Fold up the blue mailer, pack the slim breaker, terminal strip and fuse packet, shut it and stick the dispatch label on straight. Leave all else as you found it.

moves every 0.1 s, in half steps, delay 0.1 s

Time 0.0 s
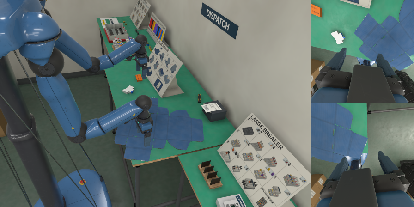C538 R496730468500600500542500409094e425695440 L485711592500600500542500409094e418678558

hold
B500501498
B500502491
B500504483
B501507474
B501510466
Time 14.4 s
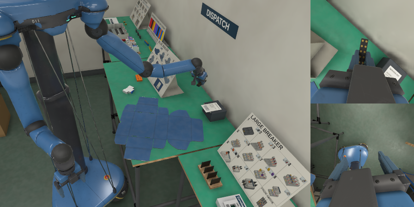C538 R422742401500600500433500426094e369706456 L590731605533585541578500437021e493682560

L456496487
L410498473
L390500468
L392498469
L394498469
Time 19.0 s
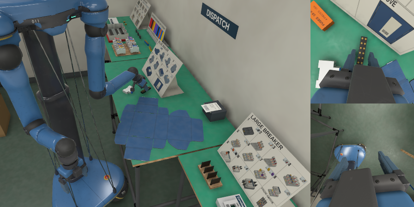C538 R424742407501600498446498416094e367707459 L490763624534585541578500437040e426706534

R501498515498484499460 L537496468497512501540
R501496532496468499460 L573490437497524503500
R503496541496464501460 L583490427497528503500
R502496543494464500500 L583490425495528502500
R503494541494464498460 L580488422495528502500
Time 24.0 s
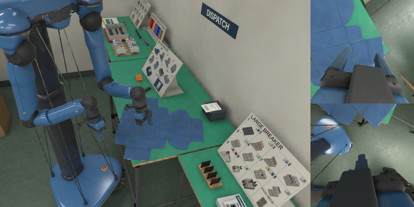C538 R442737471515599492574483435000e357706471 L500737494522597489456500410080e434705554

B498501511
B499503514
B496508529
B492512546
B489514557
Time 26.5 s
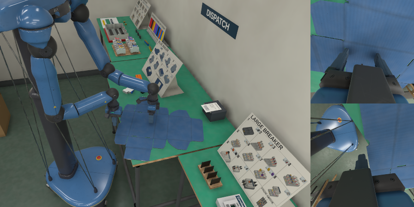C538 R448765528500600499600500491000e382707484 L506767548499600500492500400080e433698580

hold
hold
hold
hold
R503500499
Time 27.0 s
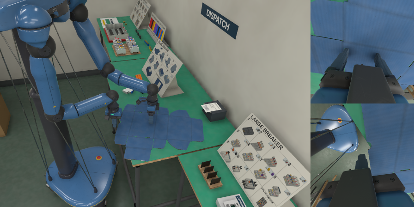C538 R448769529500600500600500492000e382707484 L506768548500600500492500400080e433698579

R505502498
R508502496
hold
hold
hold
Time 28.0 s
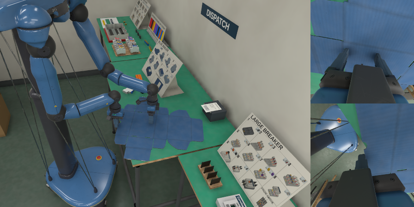C538 R451769528499600500600501492000e384707486 L506768548500600500492500400080e433698579

R513478498
R517468500
R523460500
R528456499
R532456499
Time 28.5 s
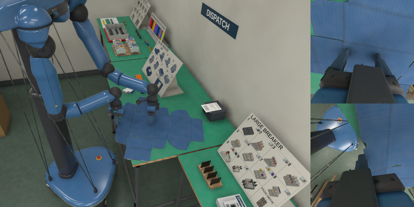C538 R452762528499600499600501492000e385707486 L506768548501600500492500400080e433698579

R539458499
R537464496
R500498481501500492500
R458536464498500487500
R451566451499502485500
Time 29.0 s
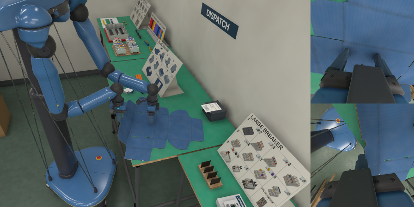C538 R455756525502600500600498492000e387707488 L506768548500600500492500400080e433698579

R468576453500500483500
R498550470498500476500
R523512489497500471500
R530478498498500476500
R530458498498500487500
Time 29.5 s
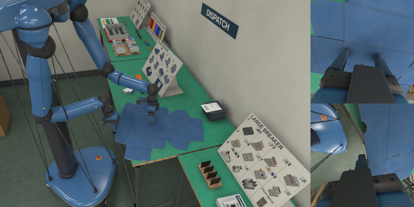C538 R451767517521598498597479492000e370705478 L506768548500600500492500400080e434698579

R535454497499500502500
R542460496501504515500
R551466493505520521500
R563470490509536522500
R572480487509546516500
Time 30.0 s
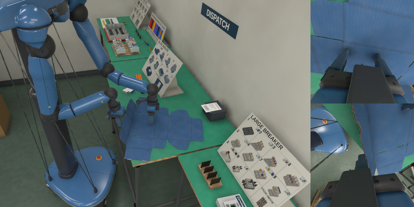C538 R461755516516599498597484482000e378707483 L506768548501600500493500400080e434698579

R578488489506550506500
R580502490504552501500
R578516489504552499500
R571534491504550499500
R561550494504550499500
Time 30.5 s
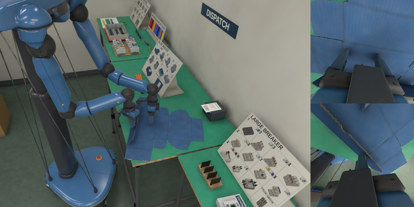C538 R480755514510599499579491439000e397707491 L506768548501600500493500400080e433698579

R546554495504550499500
R534558493505548498500
R526552492504540499500
R511506498499498502510 L511508498499500502500
R512504496499488502505
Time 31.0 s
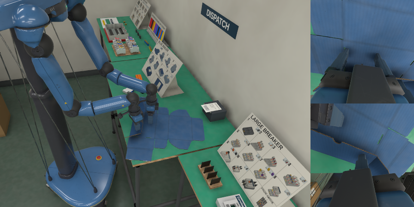C538 R485761515511599500552494415000e404705492 L505768548502600500492500400080e434698579

R513510498499500502500
hold
hold
hold
L500508500500500500500
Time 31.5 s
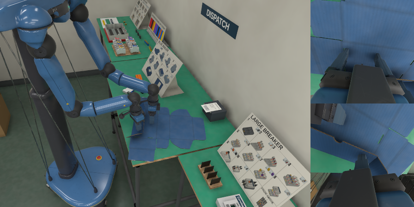C538 R487761514511599500555494417000e404706492 L507768548501600500492500400080e434698579

R500510500501500503500
R498506499501504503500
R493486491501522503500
R482470485504542501500
R467472484504544501500
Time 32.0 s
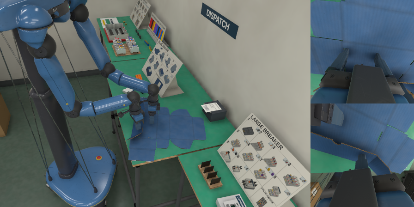C538 R486758514511599500545495411000e403706492 L507768548501600500492500400080e434698579

R453480494504536501500
R447486500504530501500
R445492500504528501500
R438508489503528503500
R433526474504526501500
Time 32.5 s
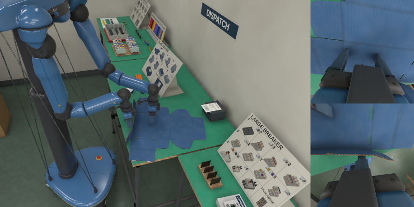C538 R472753512511599500515498401000e392707489 L507768548501600500492500400080e434698579

R441538469507520498500
R454544469512514496500
R472544471515510493500
R487540476518506491500
R497528484513504494500
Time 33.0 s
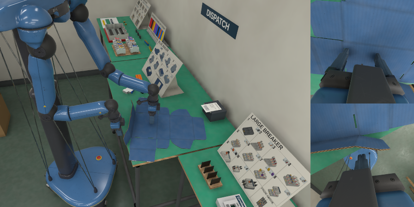C538 R459764504515598509499509400000e373706485 L507768548501600500492500400080e434698579

R499516491506502496500
R499508496503500499500
hold
hold
R502500501
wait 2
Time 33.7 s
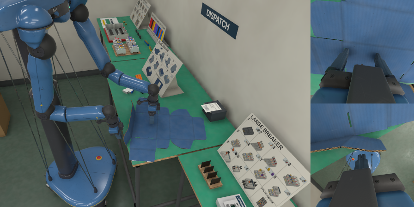C538 R459767502518598513498514401000e370705486 L507768548501600500492500400080e434698579

R499500502
hold
R500502500
hold
hold
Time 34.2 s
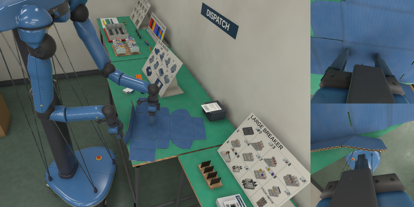C538 R459767502518598513499514401000e369705486 L507768548501600500492500400080e434698579

hold
R521500471500498500500
R543498443
R565490442502498501500
R576484459501498503500
R582486482502500505500
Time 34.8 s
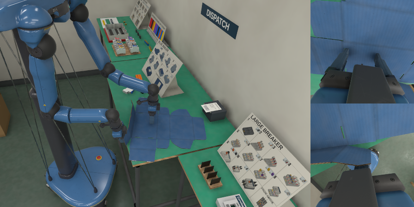C538 R467766493517597514500515401000e377707488 L507768548501600500492500400080e434698579

R583490506506500506500
R575492535506498508500
R562494558506500508500
R540498567506500506500
R517500567508500507500
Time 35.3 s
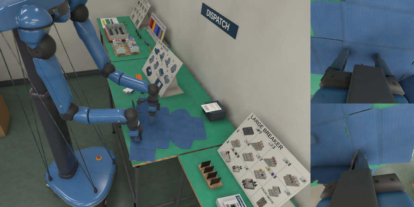C538 R487764498510598519499519402000e401706488 L507768548501600500492500400080e434698579

R495502564508500507500
R482504557506500506500
R471506545504500506500
R469506534505500504500
R474504520503500503500
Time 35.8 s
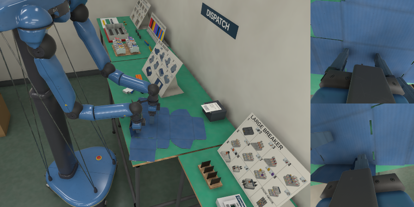C538 R487764513505597524498524403000e404706490 L507768548501600500492500400080e434698579

hold
R520498479499500497500
R546494453496500494500
R542494434494500494500
R523498423492500493500
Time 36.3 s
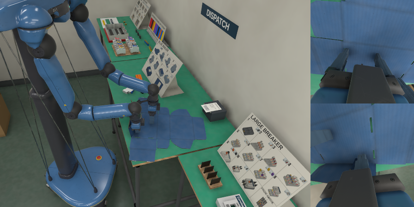C538 R487764512505597524498524403000e405706490 L507768548501600500492500400080e434698579

R511500415491500495500
R515500416489500496500
R548502434487500502500
R586502454485502507500
R602500462484502509500
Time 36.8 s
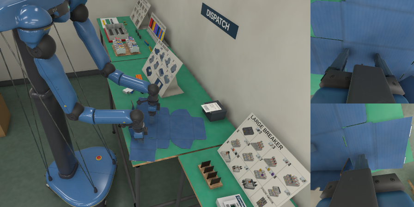C538 R494764491509598515499515401000e410704487 L507768548501600500492500400080e434698579

R602502464484500509500
R592504467487500508500
R579508473487502506500
R548520485
R518530498497500501500
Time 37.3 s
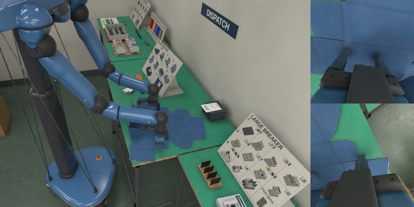C538 R520765481500600502497502400000e442689485 L507768548501600500492500400080e434698579

R502524501
hold
R500504500
hold
R499504502
R500504511
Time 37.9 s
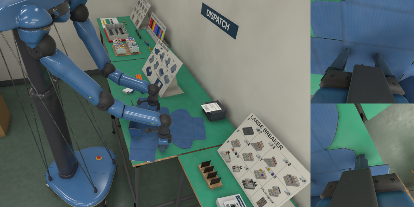C538 R523769481500600500497500400000e447685485 L507768548501600500492500400080e434698579

R501504522
R502504520
R500502511
R501494509
R500482511
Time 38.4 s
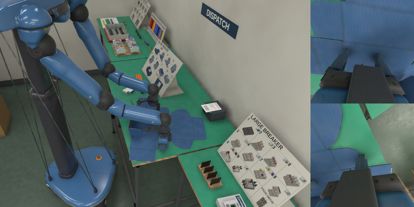C538 R523769483500600500497500400000e447685486 L507768548501600500492500400080e434698579

R502472513
R502466518
R502464520
R502462526
R501464532
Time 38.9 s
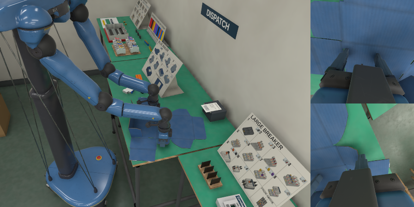C538 R523762485500600500497500400000e445687487 L507768547501600500492500400080e434698579

R500474530
R501502496506500500500
R499534461513500500500
R500560458515500499500
R501568473517500500500
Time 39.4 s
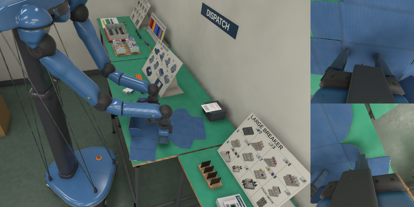C538 R523759486500600504497504400000e444687486 L507768548501600500492500400080e434698579

R500544500523500500500
R502512520530500498500
R502482526524500498500
R500464523511500500500
R501460528497500501500
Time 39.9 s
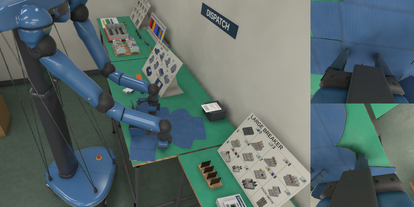C538 R523767486501597525498525403000e447684480 L507768548501600500492500400080e434698579

R503464535487500500500
R503472546480500497500
R502478556477500494500
R503486558477502492500
R504496556479502493500
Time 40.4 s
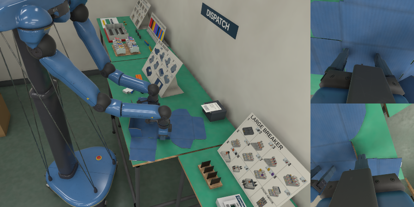C538 R523757496503599514498514401000e442689488 L507768548501600500492500400080e434698579

R503508552482500496500
R502516549488500498500
R502526543
R503532535
R502534524
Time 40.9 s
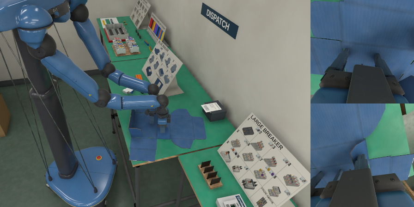C538 R523760510507600500498500400000e441689497 L507768548501600500492500400080e434698579

R501530515
R501522509
R501508504
R502476494501500498500
R501446485500500494500
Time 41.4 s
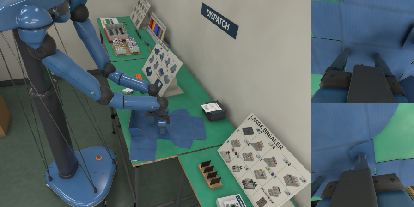C538 R523766514507600500498500400000e443687499 L507768548501600500492500400080e434698579

R494430487500500489500
R487426493498500487500
R491446497500500489500
R496472499
R500488500
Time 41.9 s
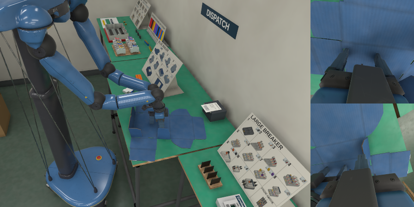C538 R522750512516599500498500400000e433694497 L507768548501600500492500400080e434698579

R500498500500500500500
hold
hold
hold
R502500501
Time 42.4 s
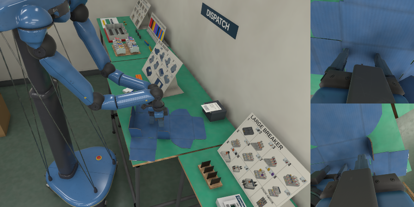C538 R521748511517598500498500400000e433695496 L507768548501600500492500400080e434698579

R502500501500500500540 L499506502500500500460
R487502508500500500540 L485482514499498496460
R463506521500500500540 L467450529500496489460
R448506528500500500540 L456424540499496485460
R443506529500500500540 L451414542499496485460
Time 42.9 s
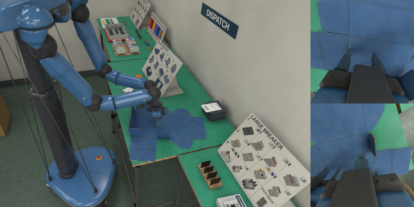C538 R516749514517599500498500400009e429697497 L503761551506600500494500400054e427701582

R446516526500500500540 L446416540498496487460
R454530518499500502540 L440422538498496489466
R463544510501500504535 L431438533495496490500
R471552505501500504500 L416460528492498493500
R478550503 L402480521490500499500
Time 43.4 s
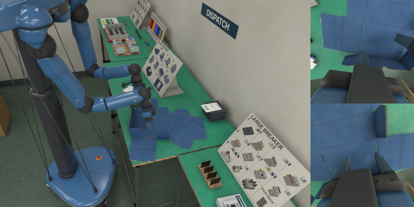C538 R503757519515599500498500400080e418701497 L486742561518598496497497400000e407707591

R483542500499500502500 L395492516487502500500
R491534501 L407512512487502500500
R496528501 L429540509491502501500
R500526500 L460564505495502502500
R503526499 L487580502497500501500
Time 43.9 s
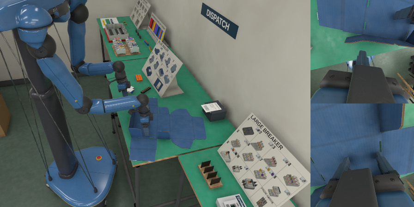C538 R500767520514599500498500400080e416702497 L463744565518597487496487401000e381705602

R503520499 L502580501
R503522499 L506574500
L506558500
L506536500
L506516500
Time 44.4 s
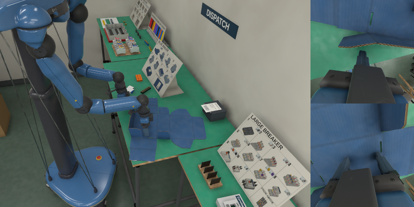C538 R500768520514599500498500400080e416702497 L461765565518597486496486401000e377705603

L504504499
R503522499500500500500
hold
hold
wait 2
L509502499
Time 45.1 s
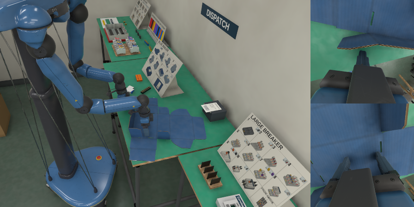C538 R500768520514599500498500400080e417702497 L461766565518597486496486401000e377705603

hold
hold
hold
L521504531
L542504557501500503500
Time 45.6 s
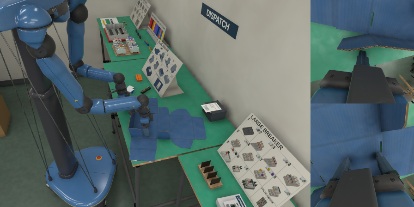C538 R500768520514599500498500400080e417702497 L462766566518597486496486401000e378705603

L562496553501500504500
L577488535499502504500
L585490513496502505500
L584494491495500509500
L576496463495500509500
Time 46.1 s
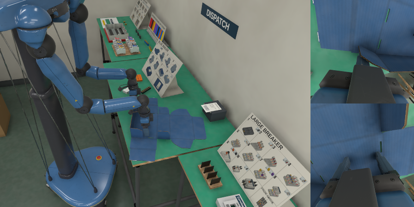C538 R500768520514599500498500400080e417702497 L478764576515598484495484401000e391707596

L564496440495500509500
L540498429495500509500
L516502431495500509500
L495506437494500506500
L482506443494500506500
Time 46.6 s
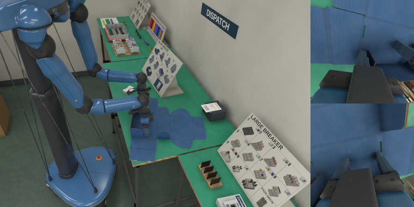C538 R500768520513599500498500400080e417702497 L491764561506598479497479402000e410706592

L473508455494500506500
L471508469496500505500
L477506481497500503500
hold
L525500519501500498500
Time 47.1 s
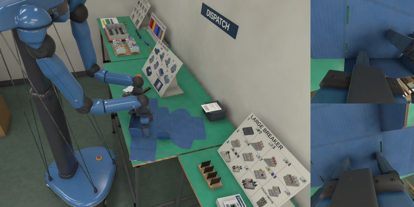C538 R500768520514599500498500400080e417702497 L483765550503597475498475403000e408706591

L552496546504500495500
L546494563506500494500
L529498576508500494500
L520502583508500494500
L524502583510500495500
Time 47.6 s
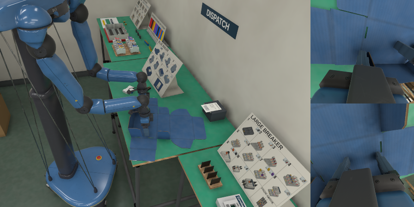C538 R500768520513599500498500400080e417702497 L492764565507598479497480402000e410706592

L554504563515500501500
L589504542516498508500
L608502531516498510500
L606504529516500510500
L596506527516500508500
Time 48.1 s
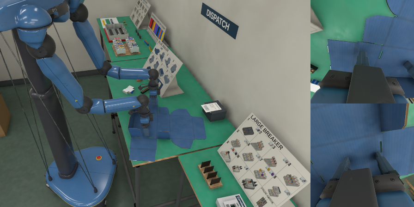C538 R500768520513599500498500400080e417702497 L511764580504600492498492400000e426702592

L582510525513498505500
L550522513508498503500
L520534503
L505526498
hold
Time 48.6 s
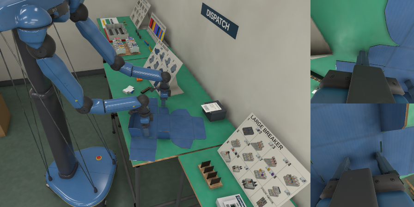C538 R500768520513599500498500400080e417702497 L525768584500600500499500400000e448691591

L504504499
hold
L505504498
L504504489
L503504480
L503504484
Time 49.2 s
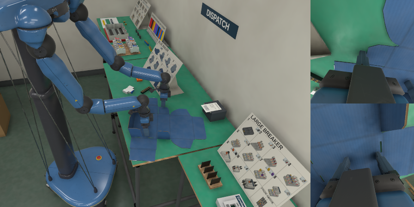C538 R500768520514599500498500400080e417702497 L525769582500600500498500400000e448691590

L503502491
L503494491
L504484489
L503474486
L504468482
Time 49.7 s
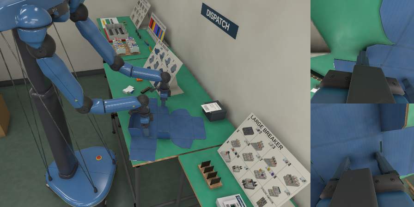C538 R500768520513599500498500400080e417702497 L525767582500600501499501400000e447692590

L503466478
L504466472
L504470465
L502478469
L504506501493500502500
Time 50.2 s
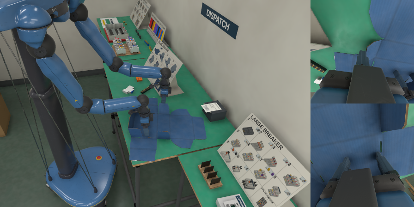C538 R500768520514599500498500400080e417702497 L525756576500600501499501400000e446692588

L504538537487500502500
L504564542485500501500
L505572527485500501500
L504548501477500500500
L505514480470500500500
